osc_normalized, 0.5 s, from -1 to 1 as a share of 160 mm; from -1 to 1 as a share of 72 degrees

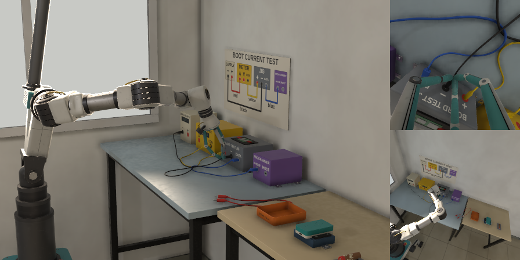R 777 -227 49, 37 2 -93, -5 100 0, 0, tips 0 -13 198, 5 -1 201, -1 0 200. Base. Camera -212 -2322 695, 37 90 -22, 92 -38 0

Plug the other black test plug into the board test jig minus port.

[0.041, 0.006, 0.010, 0.000, 0.000, 0.000, 0.90, 0.000, -0.081, 0.033, 0.097, 0.058, 0.062, -0.093, 0.056, 0.059, 0.000, 0.000, 0.000]
